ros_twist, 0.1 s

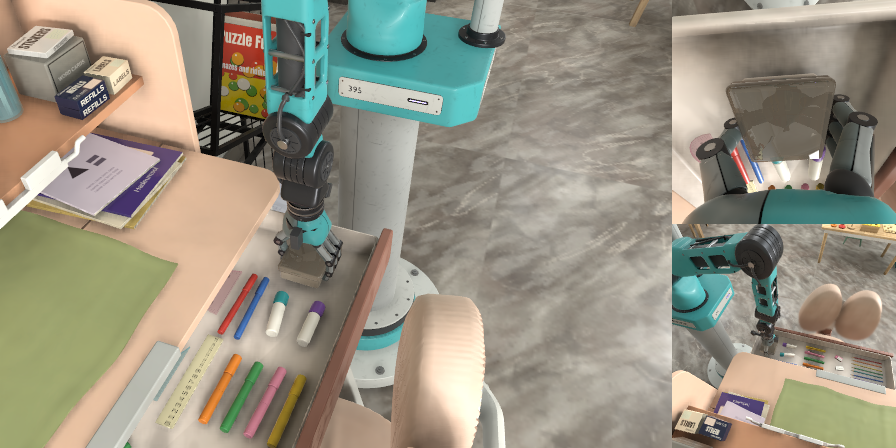R 387 -18 31, -1 1 -100, 0 100 1, 68, tips 0 -44 122, 19 39 123, 0 39 123, -19 39 123. Camera 1006 233 782, -68 -22 -70, -32 95 2

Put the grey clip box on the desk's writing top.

twist: {linear: {x: 0.000, y: -0.005, z: 0.183}, angular: {x: 0.00, y: 0.00, z: 0.00}}
gripper: {position: 0.054}
thumb: {thumb_x: 0.000, thumb_y: 0.000, thumb_z: 0.000}
index: {index_x: 0.000, index_y: 0.000, index_z: 0.000}
middle: {middle_x: 0.000, middle_y: 0.000, middle_z: 0.000}
ring: {ring_x: 0.000, ring_y: 0.000, ring_z: 0.000}
